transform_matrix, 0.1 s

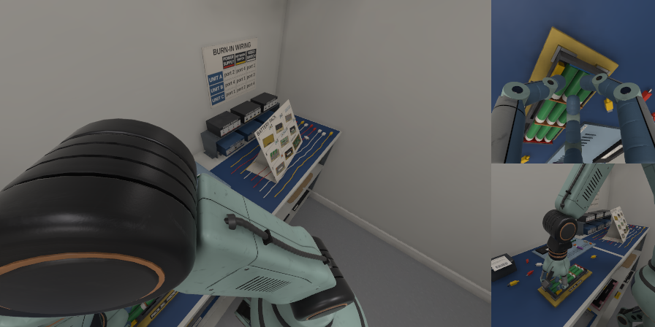R 292 356 62, 21 0 -98, 98 0 21, 21, tips 0 -19 147, 16 9 146, -16 9 146. Base. Camera 26 149 680, 47 -53 -70, -75 -66 0
matrix: -0.003 0.979 0.205 0.292 1.000 0.004 -0.001 0.356 -0.002 0.205 -0.979 0.062; gripper: 0.021; thumb: 0.000 -0.019 0.147; index: 0.016 0.009 0.146; middle: -0.016 0.009 0.146
base: 0.000 0.000 0.000

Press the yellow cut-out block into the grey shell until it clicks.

matrix: -0.003 0.979 0.205 0.291 1.000 0.004 -0.001 0.357 -0.002 0.205 -0.979 0.060; thumb: 0.000 -0.020 0.147; middle: -0.015 0.009 0.146
